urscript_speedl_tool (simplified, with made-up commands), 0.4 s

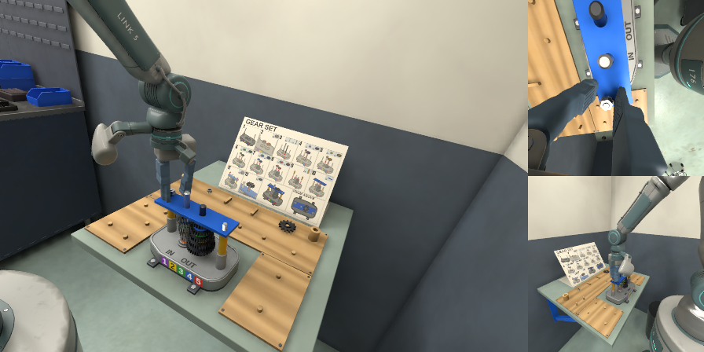R -184 351 514, 0 100 0, -79 0 -61, 30. Base. Camera 503, 7 45 89, 99 -16 0

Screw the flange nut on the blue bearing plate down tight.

speedl(in_tool([-0.076, -0.001, -0.001, 0.00, 0.00, 0.00]), a=5)
rq_move(170)
set_base([0.000, 0.000, 0.000])
